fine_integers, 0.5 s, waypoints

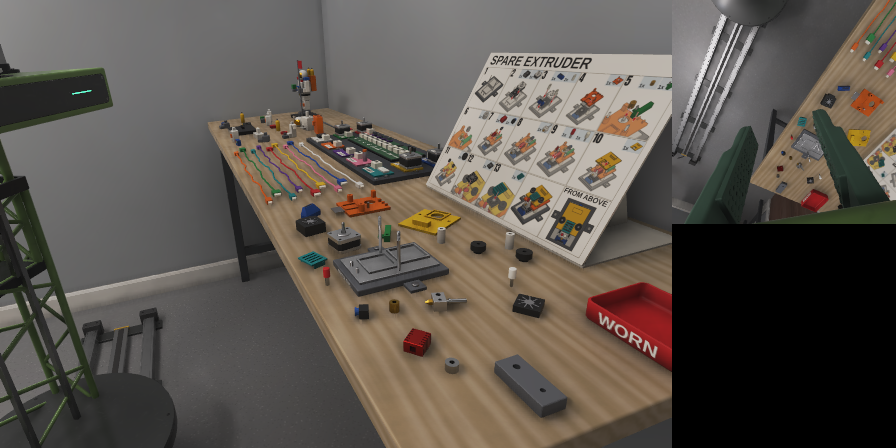R 454 -14 426, 0 0 -100, 23 97 0, 52. Base. Camera 846 -644 317, -21 90 -38, 98 20 -7
45436,-1425,42627,-3702,-31152,20,5199,0,0,0

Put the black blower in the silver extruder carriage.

56682,4013,28702,-7790,-30463,44,5199,0,15,-1
